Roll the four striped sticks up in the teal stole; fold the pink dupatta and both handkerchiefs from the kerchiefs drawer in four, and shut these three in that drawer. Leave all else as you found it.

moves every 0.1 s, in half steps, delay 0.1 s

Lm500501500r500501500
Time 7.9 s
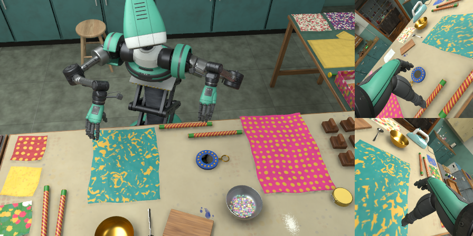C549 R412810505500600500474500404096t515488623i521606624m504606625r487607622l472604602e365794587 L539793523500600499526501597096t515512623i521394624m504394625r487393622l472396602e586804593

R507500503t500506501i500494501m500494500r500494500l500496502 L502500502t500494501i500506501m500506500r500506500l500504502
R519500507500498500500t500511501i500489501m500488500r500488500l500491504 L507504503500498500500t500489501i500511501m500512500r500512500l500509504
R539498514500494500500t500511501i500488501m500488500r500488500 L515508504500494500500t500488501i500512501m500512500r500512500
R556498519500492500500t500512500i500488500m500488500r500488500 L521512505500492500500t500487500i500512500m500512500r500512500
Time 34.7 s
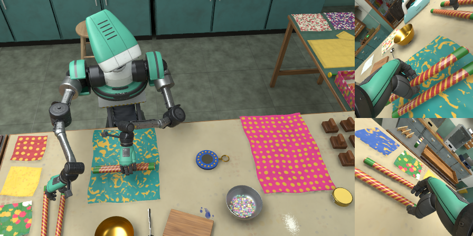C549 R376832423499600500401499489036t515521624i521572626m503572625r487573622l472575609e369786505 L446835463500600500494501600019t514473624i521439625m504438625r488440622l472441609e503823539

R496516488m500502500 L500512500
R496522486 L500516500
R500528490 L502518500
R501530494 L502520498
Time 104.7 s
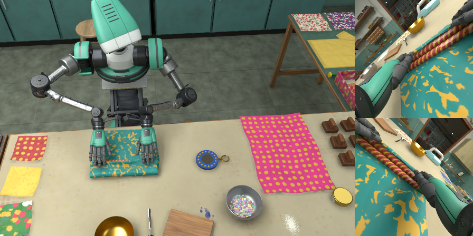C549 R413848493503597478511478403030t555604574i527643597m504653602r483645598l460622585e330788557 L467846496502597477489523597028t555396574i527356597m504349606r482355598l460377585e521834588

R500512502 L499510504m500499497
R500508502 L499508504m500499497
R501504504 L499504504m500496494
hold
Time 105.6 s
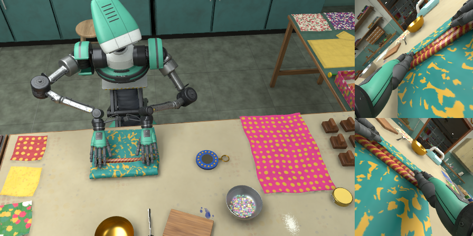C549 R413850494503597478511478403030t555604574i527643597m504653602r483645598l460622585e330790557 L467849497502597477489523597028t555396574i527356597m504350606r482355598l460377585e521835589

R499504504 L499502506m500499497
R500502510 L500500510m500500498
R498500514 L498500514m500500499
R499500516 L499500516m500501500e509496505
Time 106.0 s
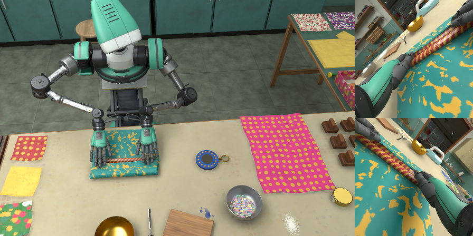C549 R413851495503597478511478403030t555604574i527643597m504654601r483645598l460622585e330790557 L467849499502597477489523597028t555396574i527356597m504350607r482355598l460377585e522836590

R499500516m500500501 L499500518m500495494
R499500516e496494503 L499500518m500495492
R497500517 L497500519m500494491
R497498517 L497498519m500500498
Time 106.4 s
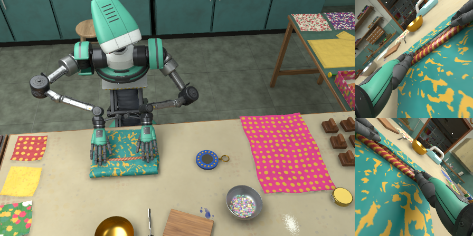C549 R413851498503597477511477403030t555604574i527643597m504654601r483645598l460622585e329790558 L466849503502597477489523597029t555396574i527356597m504348604r482355598l460377585e523835592

R497500519 L497498517
R499500516 L499500516m500501500
R499500516 L499500518m500500499
R499500516 L499500516m500496494
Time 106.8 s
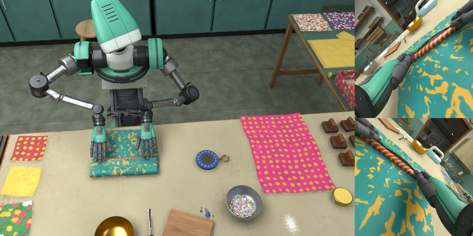C549 R412851502503597478511477403030t555604574i527643597m504654602r483645598l460622585e327790559 L466849507502597477489523597028t555396574i527356597m504350606r482355598l460377585e524836594

R498500514 L498500514m500495492
R498500511 L498500512m500495492
R499500508 L499498508m500500499
L499498504
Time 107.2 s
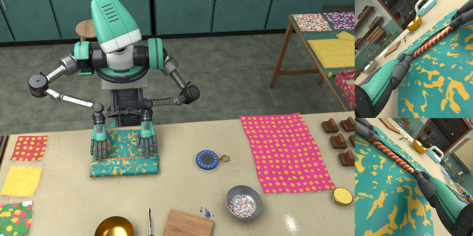C549 R412851505503597478511477403030t555604574i527643597m504654601r483645598l460622585e326790560 L466849509502597477489523597029t555396574i527356597m504348604r482355598l460377585e525836595

Rm500499501 Lm500501500
Lm500497495
Lm500500499
Rm500498501 Lm500496493
Lm500499497
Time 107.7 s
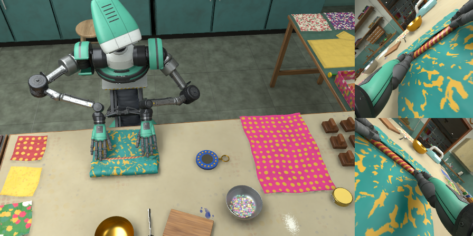C549 R412851505503597478511478403030t555604574i527643597m504654601r483645598l460622585e326790560 L466849510502597477489523597028t555396574i527356597m504349606r482355598l460377585e525836595

R500496500498500500500 L500498500500500500500m500496492
R500492500m501499502 L502494498498500498500m500499496
R499490496496500499500 L501490494496500499500m500498495
R500490490494500499500m500501500 L500492490494500499500m500500501
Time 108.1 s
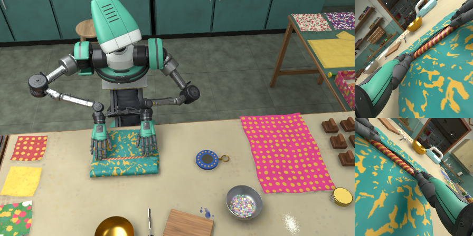C549 R412850505503597476511476403029t555604574i527643597m505653602r483645598l460622585e326790560 L466848509503597476490524596029t555396574i527356597m504347601r482355598l460377585e525836595

R502494486494500499500 L502494486494500499500m500502503
R503498481 L503498483496500501500m500502503
R503502481496500501500e507496495 L503500481496500501500m500499500
R503502481496500501500 L501502482m500499500
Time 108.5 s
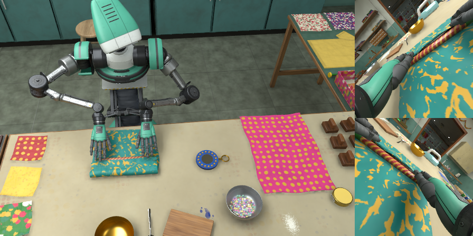C549 R412849501503596473511473404030t555604574i527643597m504654602r483645598l460622585e327790559 L466847506503596473489527596029t555396574i527356597m504348603r482355598l460377585e525836595

R501506484496500499500 L501504484496500499500
R502510486496500499500 L502508488
R501514492 L501514492498500500500
R501514496 L499516496498500500500
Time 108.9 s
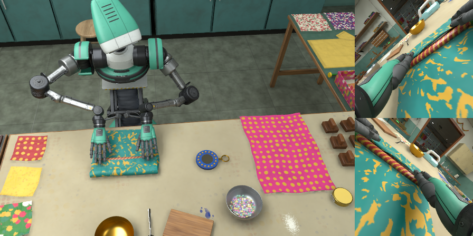C549 R413851498503595470511470405030t555604574i527643597m504654602r483645598l460622585e328791559 L467849502503595470490530595030t555396574i527356597m504347602r482355598l460377585e524836594

R500514498498500500500 L500512498m500500499
R500510500 L500508500498500500500
L500504500
hold
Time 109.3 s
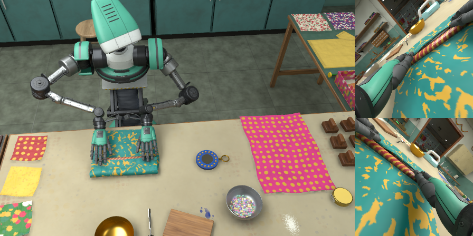C549 R413853497503595469511469406030t555604574i527643597m504655601r483645598l460622585e329792558 L466851502503595469490531595029t555396574i527356597m504347602r482355598l460377585e524837595

Rm500498501
Rm500498502
hold
R498500502m500498502 L499500504
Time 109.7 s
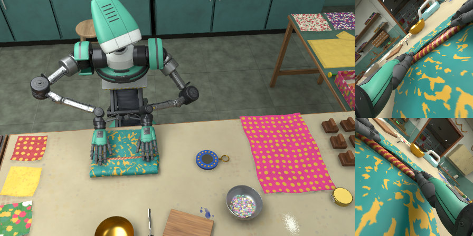C549 R413853497503595469511469406030t555604574i527644596m504654601r483645597l460622585e329792558 L466851502503595469490531595030t555396574i527356597m504347601r482355598l460377585e524837595

R499500506r500500499 L499500506
R498500511m500497503r500499500 L500500512
R498502514r500500499 L498500514
R499502518r499500500 L497498517
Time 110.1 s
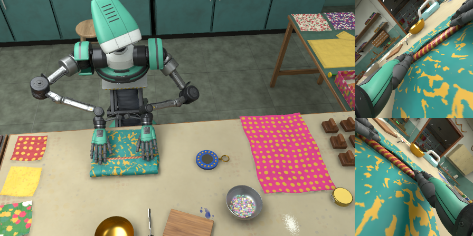C549 R412853499503595469511469406030t555604574i527644597m504654601r483645597l460622585e328792558 L466852504503595469490531595030t555396574i527356597m504347601r482355598l460377585e524838596

R497502519m500497504r500501500 L499500518
R497502519 L499500518
R499500518r500499501 L497500519
R499500518e496494503 L497500519e509496505
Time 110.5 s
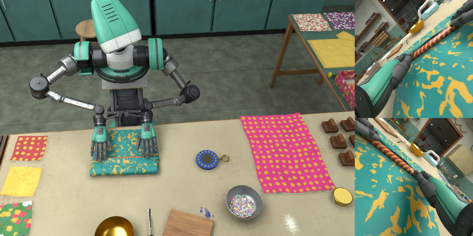C549 R412853503503595469511468406030t555604574i527644596m504654601r482646597l460622585e327793559 L466852507503595469489531594030t555396574i527356597m504347601r482355598l460377585e526838598

R497502517m500497503e496494503 L497500519
R497502517 L499498518
R497502519 L499500518m500500501
R497502519 L497500517
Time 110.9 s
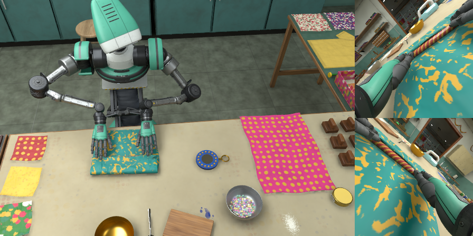C549 R412853507503595468511468406030t555604574i527644596m505654601r482646597l460622585e326792560 L466852512503595469489531594030t555396574i527356597m504347601r482355598l460377585e527837600

R497502519 L497500517
R497502517 L499500518
R499502516m499496504 L499500518
R499502518m499496505 L499500516
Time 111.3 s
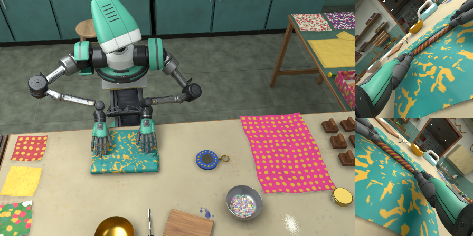C549 R411853510503595468511468406030t555604574i527644597m505654601r482645598l460622585e325793561 L465852515503595469490531594030t555396574i527356597m504347602r482355598l460377585e528838602

R499502516 L497500517
R498502512 L496500513
R497502507 L499500508
R498502502
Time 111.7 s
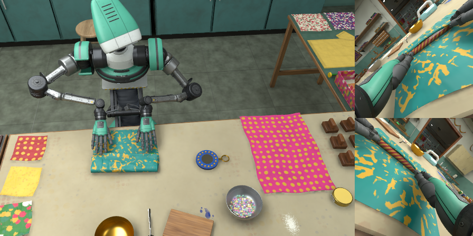C549 R411853514503595469511468406030t555604574i527644597m504653602r482645598l460622585e324793561 L465852519503595469490531594030t555396574i527356597m504347602r482355598l460377585e529838603

hold
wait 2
L500494498
L500490498
L501488492
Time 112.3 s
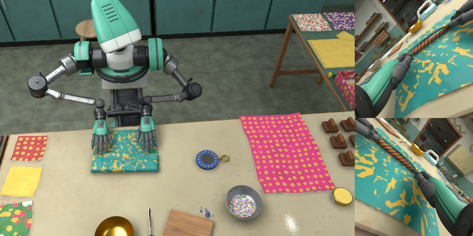C549 R411854514503595469511468406030t555604574i527644597m505653602r482645598l460622585e324794562 L465851519503595469490531595030t555396574i527356597m504347602r482355598l460377585e529838603

Rm499497503 L500490486
L501494480
L504496475
L504498473
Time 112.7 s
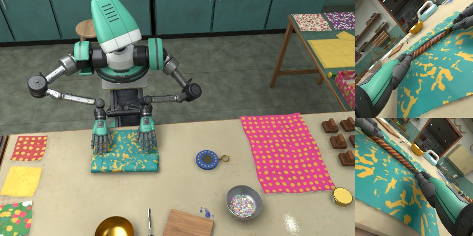C549 R411854514503595469511468406030t555604574i527644597m504653602r482645598l460622585e324793562 L465850516503595469490531595030t555396574i527356597m504347602r482355598l460377585e528837601

L504500473
L502500473
L502500473
L504500473
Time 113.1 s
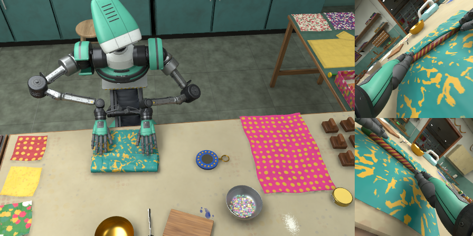C549 R411854514503595469511468406030t555604574i527644597m504653602r482645598l460622585e324793562 L466849510503595469490531595030t555396574i527356597m504347602r482355598l460377585e526837598

L504504475
L501512482
L500518490
L501516494
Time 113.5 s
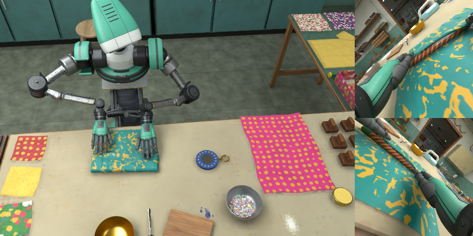C549 R411854514503595469511468406030t555604574i527644597m504653602r482645598l460622585e324793562 L466851505503595469490531595030t555396574i527356597m504347602r482355598l460377585e525838596

L501512496
hold
Rm499498502
Li500501501m500502502
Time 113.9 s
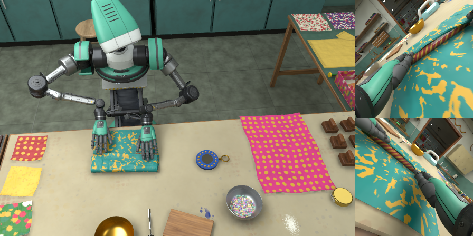C549 R411854514503595469511468406030t555604574i527644597m504653602r482645598l460622585e324793562 L466853504503595469490532594031t555396574i527356596m504345600r482354597l460377585e524838597

hold
Lm500503503r500501501
L500504502e506496497
L499504506r500501501
L500504510m500503504
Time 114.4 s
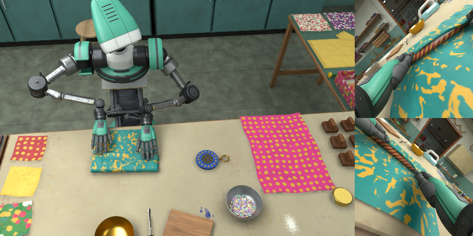C549 R411854514503595469511469406030t555604574i527644597m504653602r482645598l460622585e324794562 L466853504503595468490532594030t555396574i527356596m504345600r482355597l460377585e525838597

R500500500 L498502514i500501501
L499502516m500504505
L499502516
L499502516i500499500m500505505
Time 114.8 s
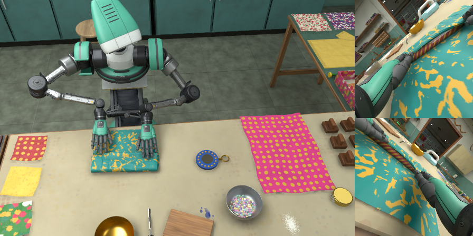C549 R411854514503595469511469406030t555604574i527644597m504653602r482645598l460622585e324794562 L466853507503595468490532594030t555396574i527357597m504345600r482355598l460377585e526838598

L497502517m500505506
Rm500499502 L499502516m501505506
L499504518i500499499m501505506
L499502518i500499498
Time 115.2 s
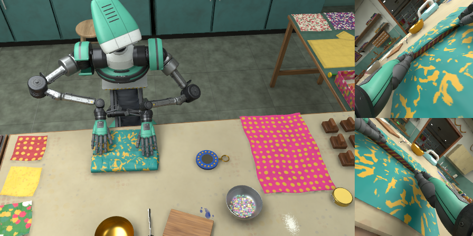C549 R411854514503595469511469406030t555604574i527644597m504653603r482645598l460622585e324794562 L466853511503595468490532594029t555396574i527356596m505348604r482355597l460377585e527838600

Rm500499501 L497502517m500502502
L497502517
L499502516m500501501
Rm500500499 L499502516i501499498m500501500
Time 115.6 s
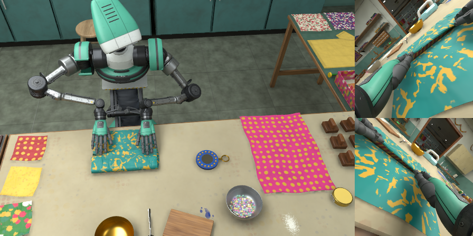C549 R411854514503595469511469406029t555604574i527644597m504652604r482645598l460622585e324794562 L465853514503595468490532594029t555396574i527356596m505349604r482355598l460377585e528838601

L499502516i501499497
Rm500501499 L500502512i501499497m500500499
L499502508i500499497m499499499
Rm500501499 Li500499496
